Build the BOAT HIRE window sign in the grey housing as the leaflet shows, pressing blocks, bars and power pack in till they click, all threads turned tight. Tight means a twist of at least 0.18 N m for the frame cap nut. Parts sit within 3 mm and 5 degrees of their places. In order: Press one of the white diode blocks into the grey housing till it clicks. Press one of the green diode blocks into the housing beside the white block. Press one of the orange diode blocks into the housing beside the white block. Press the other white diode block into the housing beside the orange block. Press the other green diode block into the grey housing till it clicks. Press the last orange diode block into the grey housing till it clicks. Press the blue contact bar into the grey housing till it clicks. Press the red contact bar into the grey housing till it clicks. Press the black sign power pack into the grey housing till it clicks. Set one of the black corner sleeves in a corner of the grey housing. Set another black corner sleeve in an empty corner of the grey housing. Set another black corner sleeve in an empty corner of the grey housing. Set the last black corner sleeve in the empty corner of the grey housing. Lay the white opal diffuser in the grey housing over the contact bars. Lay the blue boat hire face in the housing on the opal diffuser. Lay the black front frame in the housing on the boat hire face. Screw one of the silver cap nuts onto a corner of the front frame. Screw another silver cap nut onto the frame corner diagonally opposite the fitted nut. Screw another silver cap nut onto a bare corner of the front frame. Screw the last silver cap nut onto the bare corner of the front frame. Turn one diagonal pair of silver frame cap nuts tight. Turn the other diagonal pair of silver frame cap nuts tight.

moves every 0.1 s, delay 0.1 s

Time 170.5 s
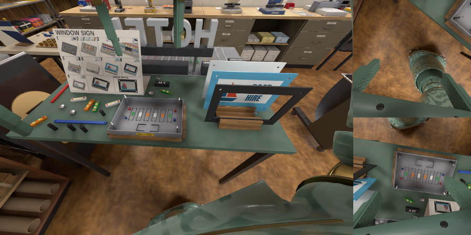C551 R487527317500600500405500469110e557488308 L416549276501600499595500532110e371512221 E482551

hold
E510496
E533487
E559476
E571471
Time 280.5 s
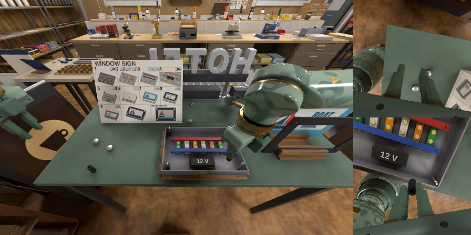C544 R545584295499600500587501550015e614522282 L392571307500600500505500600026e364531241 E500544

R531510499
R520514500
R510510500
hold
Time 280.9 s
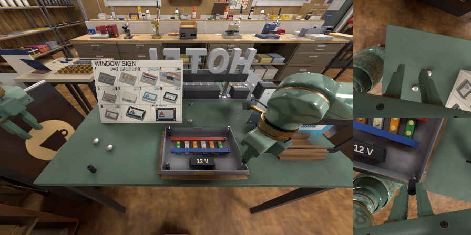C544 R557588295500600500587500550015e625526271 L392571307500600500505500600026e364531241 E500544

hold
hold
R500500500
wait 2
R500502500
R500505501500500501500
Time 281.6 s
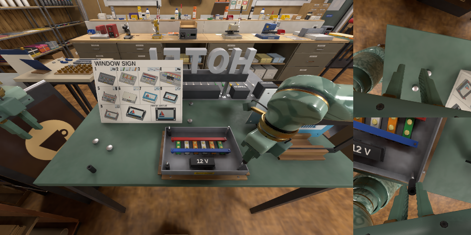C544 R557588295500600500587500550015e625526270 L392571307500600500505500600026e364531241 E500544

R500506501
R501505500
R500503500
hold
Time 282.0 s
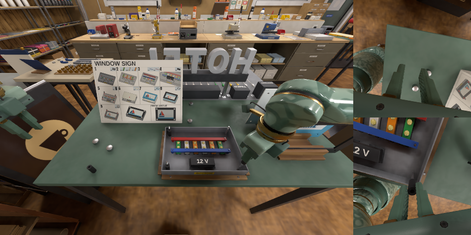C544 R558591295499600500587501550015e626528270 L392571307500600500505500600026e364531241 E500544

hold
hold
R500509499
R500519499
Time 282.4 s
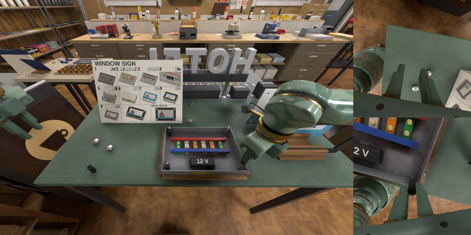C544 R557591295499600500587501550015e626528271 L392571307500600500505500600026e364531241 E500544

R501522499
R500521500
R500517500
R500512500500500500511
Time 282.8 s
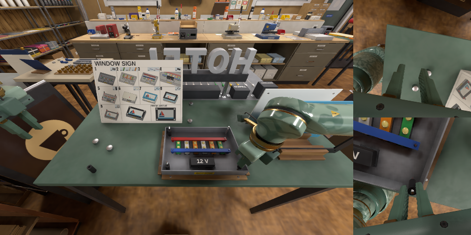C544 R557601295499600500587501550015e625532272 L392571307500600500505500600026e364531241 E500544

R500506499
hold
hold
R500500500
hold
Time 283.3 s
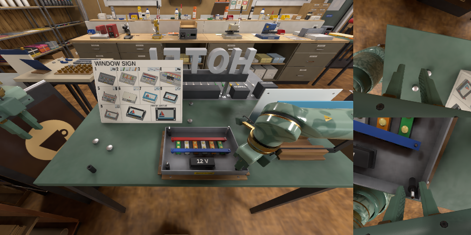C544 R557603295499600500587501550026e625534273 L392571307500600500505500600026e364531241 E500544

hold
R500486500
R500471500
R500457499
R500451499
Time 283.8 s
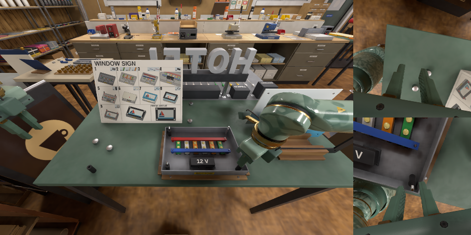C544 R557595295499600500587501550026e625531271 L392571307500600500505500600026e364531241 E500544

R500451498e500476492
R500456497e499477493
R500467494
R500478491
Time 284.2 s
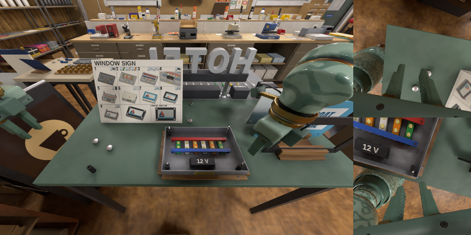C544 R558575295499600500587501550026e626521268 L392571307500600500505500600026e364531241 E500544

R500490493
R500497497
hold
hold
B500499500
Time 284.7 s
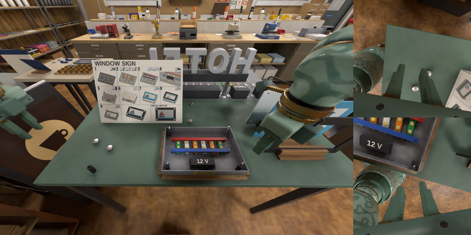C544 R557571292499600500587501550026e626519267 L392571307500600500505500600026e364531241 E500544

B502491500
B506476501
B509462501
B510455501
